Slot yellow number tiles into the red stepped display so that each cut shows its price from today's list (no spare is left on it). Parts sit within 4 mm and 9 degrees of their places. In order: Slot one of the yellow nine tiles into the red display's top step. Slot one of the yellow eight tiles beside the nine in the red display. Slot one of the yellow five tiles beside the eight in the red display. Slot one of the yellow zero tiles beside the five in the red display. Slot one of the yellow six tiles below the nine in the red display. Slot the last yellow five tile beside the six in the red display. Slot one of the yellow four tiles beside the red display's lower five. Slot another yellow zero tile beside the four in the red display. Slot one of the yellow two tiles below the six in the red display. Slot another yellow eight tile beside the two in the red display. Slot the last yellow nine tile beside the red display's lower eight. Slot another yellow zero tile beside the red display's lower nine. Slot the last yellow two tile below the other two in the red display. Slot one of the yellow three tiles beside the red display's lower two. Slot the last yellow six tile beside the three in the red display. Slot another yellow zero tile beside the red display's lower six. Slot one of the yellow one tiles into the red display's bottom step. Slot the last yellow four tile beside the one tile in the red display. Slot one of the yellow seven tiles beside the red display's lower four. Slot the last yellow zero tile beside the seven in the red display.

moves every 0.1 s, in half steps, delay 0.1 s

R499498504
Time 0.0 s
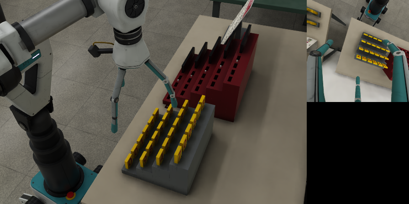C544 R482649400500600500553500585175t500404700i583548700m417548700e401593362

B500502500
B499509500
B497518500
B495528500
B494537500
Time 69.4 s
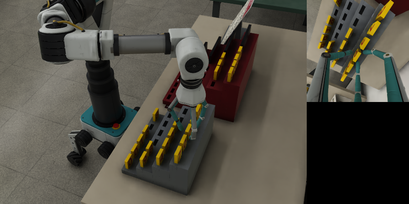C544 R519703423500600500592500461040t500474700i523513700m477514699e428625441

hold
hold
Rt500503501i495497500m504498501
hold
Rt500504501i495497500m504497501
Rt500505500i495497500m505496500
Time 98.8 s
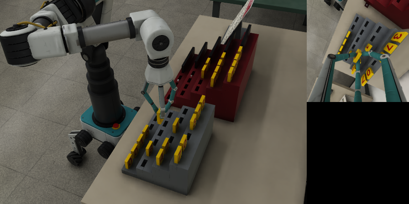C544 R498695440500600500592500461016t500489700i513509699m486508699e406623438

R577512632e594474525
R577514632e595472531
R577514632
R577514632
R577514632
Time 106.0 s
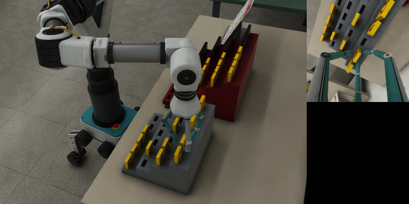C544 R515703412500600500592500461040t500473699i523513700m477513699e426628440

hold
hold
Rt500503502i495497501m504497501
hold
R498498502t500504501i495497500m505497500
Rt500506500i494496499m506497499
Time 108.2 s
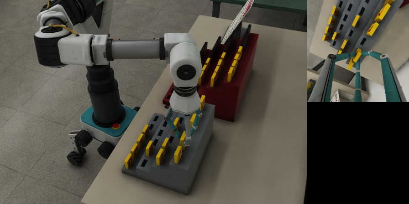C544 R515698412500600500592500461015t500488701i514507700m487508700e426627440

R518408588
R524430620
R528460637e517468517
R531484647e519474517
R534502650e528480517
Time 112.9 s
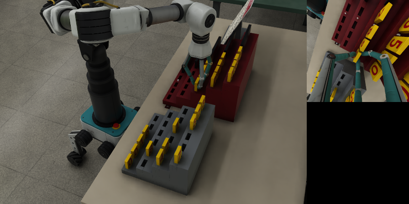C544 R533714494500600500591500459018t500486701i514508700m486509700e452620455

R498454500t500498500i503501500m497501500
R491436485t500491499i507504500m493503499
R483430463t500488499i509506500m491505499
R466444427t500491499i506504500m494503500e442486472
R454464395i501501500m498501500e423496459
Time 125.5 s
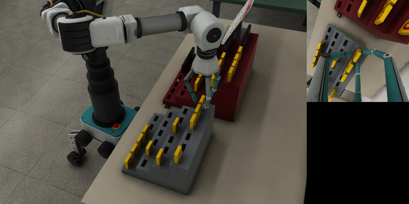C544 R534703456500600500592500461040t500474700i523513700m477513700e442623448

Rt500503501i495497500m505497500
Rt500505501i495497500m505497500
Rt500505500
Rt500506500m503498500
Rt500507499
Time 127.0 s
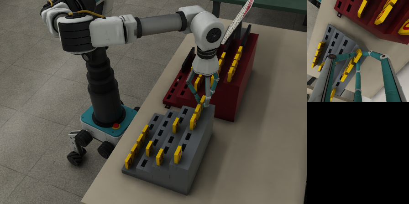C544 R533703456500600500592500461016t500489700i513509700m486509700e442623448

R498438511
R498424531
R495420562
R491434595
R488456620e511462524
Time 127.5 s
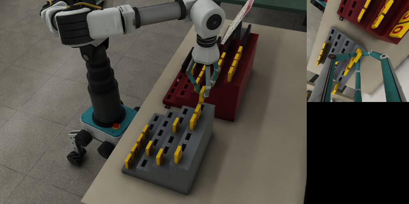C544 R533692460500600500592500461016t500489700i514508700m486509700e441617450

R486484635
R486504641
R486522641
R485532639e533488526
R487544637
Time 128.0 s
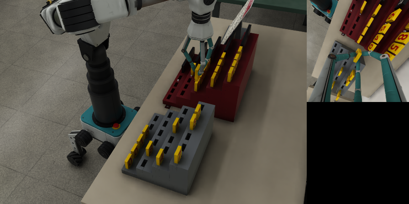C544 R531689485500600499592499461016t500489700i514508700m486508700e444611455

R486554633
R486570623
R488584610
R491594591e549526521
R492596569e546530520
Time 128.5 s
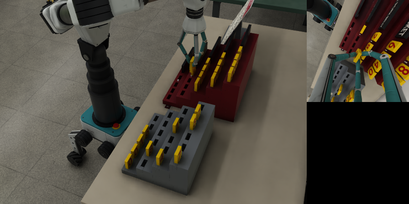C544 R528700510500600499592500461016t500489700i514508700m486508700e453611461

R496584543
R497570525
R498546513
R497526507
hold
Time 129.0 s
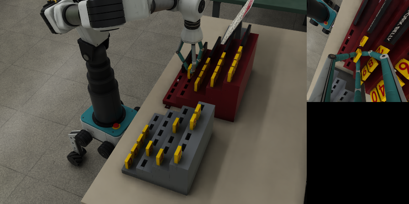C544 R528717519500600500592500461016t500489700i514508700m486508700e461616463

hold
hold
R500504500
R500510500
R500516500
R498518500
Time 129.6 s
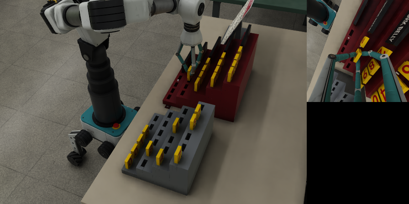C544 R528719519500600500592500461016t500489700i514508700m486508700e461617463

R498520502
R498520502
R500518502
R500514502
R498508502
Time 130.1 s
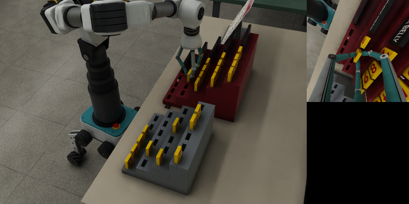C544 R528723519500600500592500461016t500489700i514508700m486508700e462620463

R498504502
hold
hold
Rt500501500i500499500m500499500
Rt500500501i500500501m500500501
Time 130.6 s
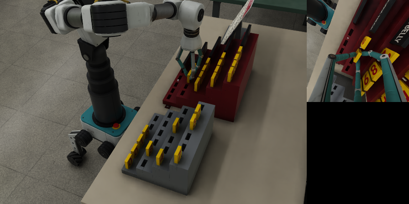C544 R527724519500600500592500461016t500489700i514508700m487508700e462620463

Rt500499500i501500500m499500500
R500492502t500499499i502501500m498501500
R501474504t500499499i502501499m497501499
R498454500t500498500i503501500m497501500
R488436488t500490500i507503500m493503500e472468493
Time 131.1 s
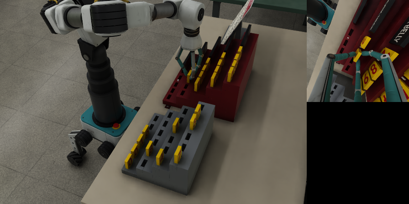C544 R528723519500600500592500461021t500486700i516510700m484510700e462620463

R476428468t500487499i509505500m491505500
R454440437t500491499i506503500m494503500
R434462409i501500500m499500500
R420490387e388508425
R415506380e383518426
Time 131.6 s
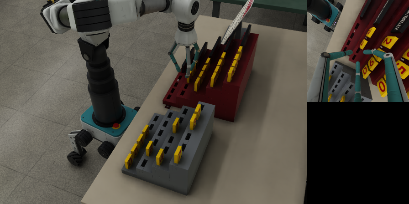C544 R520712508501600500592499461041t500473700i523513700m476513700e451615457

R415516380e380522433
R413518380t500501500
R415520380
R415522380
R415524380e377546460
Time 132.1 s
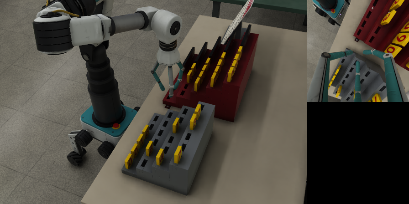C544 R503715483501600501592500461039t500474700i523513700m477513700e426619443

R415528380e376546468
R417538383
R423550390
R435564412e417574483
R451570434e441572487
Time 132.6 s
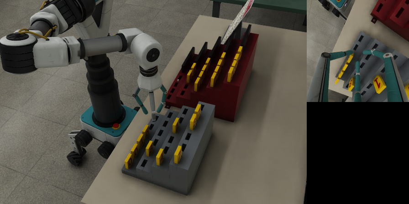C544 R487723459501600501592500461039t500474700i523513700m477513700e402629436

R470566461e468552492
R484552481e487536494
R493532495e493520497
R498514500
hold
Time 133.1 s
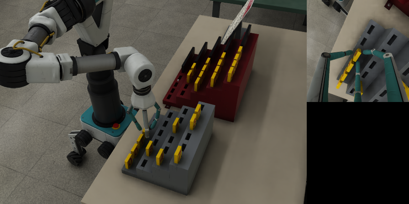C544 R482734452500600500592500461039t500474700i523513700m477513700e394639434

hold
hold
Rt500504501i495497500m505497500
Rt500503501
Rt500504501i495497500m505497500
Rt500505500i494497500m506497500
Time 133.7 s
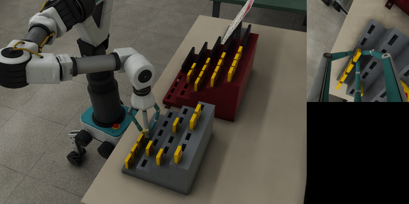C544 R482735452500600500592500461030t500477701i518510700m482510700e394639434

Rt500506500
Rt500506500
Rt500506499
Rt500507499
Rt500508499
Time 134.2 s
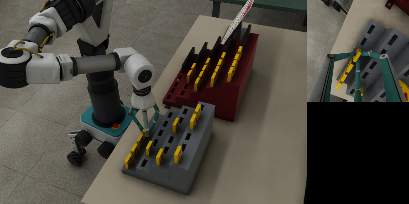C544 R482735452500600500592500461017t500486700i513508700m487508700e394639434

Rt500508498m500499499
Rt500510497i501497499m500497499
Ri501495498m500495498
Rt500509497i501493498m500493498
Ri500492499m501492499
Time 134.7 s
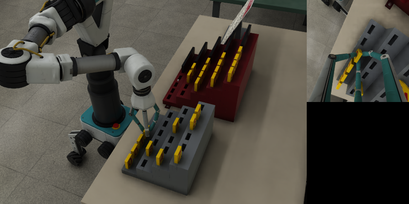C544 R482735452500600500592500461016t500490700i514510699m487510699e394639434

R500490502i499492499m501491499
R500478502
R501458504
R504436509
R517424527
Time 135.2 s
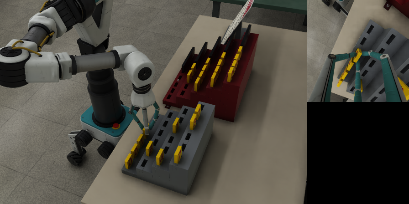C544 R482731452500600500592500461015t500489700i513508699m487508699e394639434

R539420558e546454508
R561432588e579446510
R577448610e606446515
R583466619e615452519
R586478624e623458526
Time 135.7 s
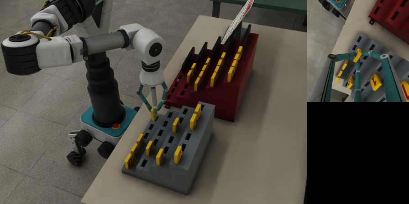C544 R492718465500600500592500461015t500489700i513508699m486508699e404630436

R586484624e626464533
R587486626e625470540
R587488626e627476548
R589488626e624480554
R583494619e617486558
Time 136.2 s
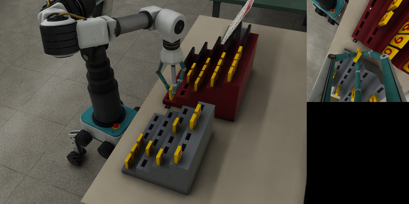C544 R509715490500600500592500461015t500489700i513508699m486508699e430622443

R573500606e604494556
R559510587e582502546
R542518563
R524520540
hold
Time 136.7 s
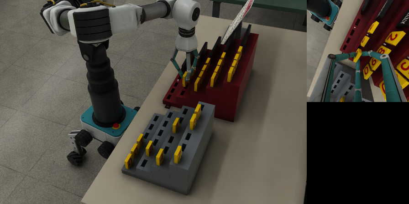C544 R522717508500600500592500461015t500489700i513508699m487508699e451620454

R503506507
hold
hold
hold
hold
hold
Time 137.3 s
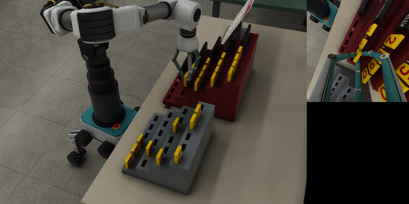C544 R523719509500600500592500461015t500489700i513508699m486508699e453621455

R498502502
R496508503500498500500
R496514503
R498518502
R498520502
R498520502
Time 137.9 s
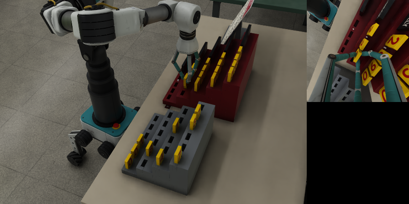C544 R523721509500600500592500461015t500489700i513508699m486508699e454622455

R498518502
R498514502
hold
hold
R500500502
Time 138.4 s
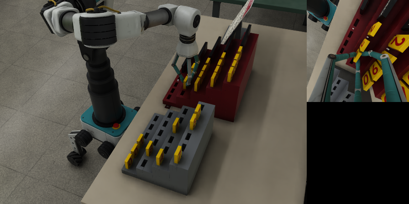C544 R523724509500600500592500462015t500489700i513508699m487508699e454624455

hold
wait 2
Rt500502499i500499500m500499500
R498500502t500501500i500499500m500500501
R499498504t500500499i501500500m499500500
R499492504t500499500i502500500m499500500
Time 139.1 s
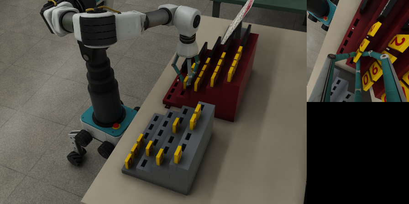C544 R523724509500600500592500462017t500487701i513509699m486509700e454624455

R498476502t500499500i502501500m498500499
R498454500t500498500i503501500m497501500
R490432488t500493500i505502500m495502500e473466497
R478420471t500487499i509505500m491505500
R458438439t500490499i507504500
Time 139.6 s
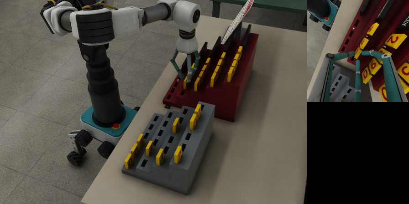C544 R522718508500600500592500462028t500481700i519511699m482511699e453621454

R438464408i503502500m497502500
R426494386i499499500
R418512377m501499500e383526440
R418520375
R418522377
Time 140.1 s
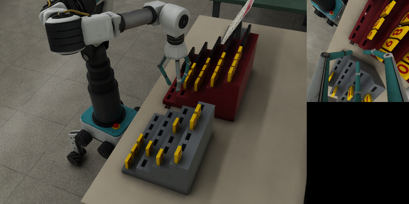C544 R510713488500600501592500462040t500473699i523513699m477513699e434621445

R418522377498502500500
R418522375e376544466
R416524375e381544475
R416522377e385544483
R416524377e390550488
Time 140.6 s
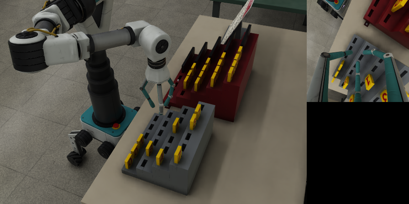C544 R493718463501600500592499461040t500473699i522513699m477513699e409629437

R418524377e391548494
R420528377
R421534380
R435548402
R450560428
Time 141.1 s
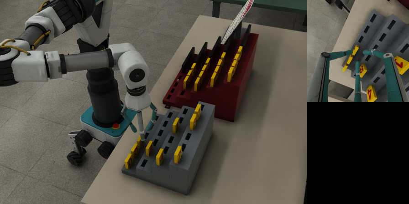C544 R477724438501600501592500461040t500473699i522513699m477513699e387638435

R470560461
R486550480
R495532495
hold
R498504502
